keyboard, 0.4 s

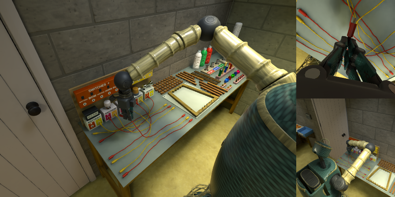R -106 600 585, 2 100 -2, 38 1 93, 5. Camera 762, 0 63 78, 100 -1 0

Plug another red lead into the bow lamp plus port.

> d1 f52 w92 e15 x5
